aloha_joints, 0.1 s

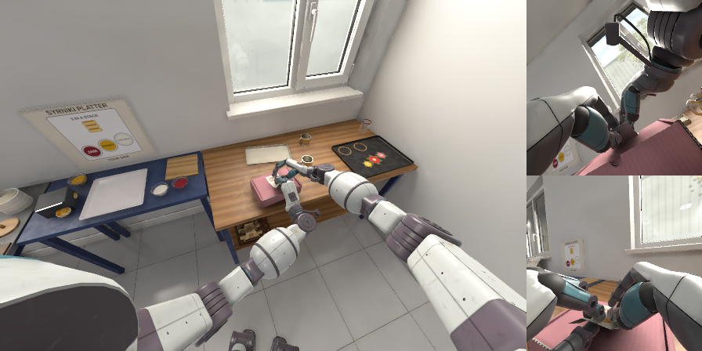R joints 59 21 -70 52 -33 44 114, 754 59 93, -20 72 -67, 66 60 45, 2, tips 23 48 152, 30 70 155, 6 71 154. L joints 21 -1 -40 77 -92 -75 95, 696 34 105, 71 50 -50, -41 -29 -87, 0, tips 22 -48 153, 30 -65 155, 6 -65 154. Torso joints 555. Base. Head 11 48. Camera 122 15 803, 65 12 -75, 18 -98 0
[0.372, -0.016, -0.696, 1.352, -1.599, -1.305, 1.666, 0.00, 0.022, -0.048, 0.153, 0.030, -0.065, 0.155, 0.006, -0.065, 0.154, 1.031, 0.373, -1.226, 0.910, -0.573, 0.760, 1.989, 0.02, 0.023, 0.048, 0.152, 0.030, 0.070, 0.155, 0.006, 0.071, 0.154, 0.555, 0.000, 0.000, 0.000, 0.184, 0.844]

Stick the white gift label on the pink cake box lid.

[0.375, -0.016, -0.695, 1.357, -1.598, -1.304, 1.662, 0.00, 0.022, -0.054, 0.152, 0.029, -0.062, 0.154, 0.006, -0.063, 0.153, 1.033, 0.370, -1.230, 0.905, -0.576, 0.759, 1.991, 0.05, 0.020, 0.044, 0.153, 0.030, 0.071, 0.155, 0.006, 0.071, 0.155, 0.554, 0.000, 0.000, 0.000, 0.185, 0.844]
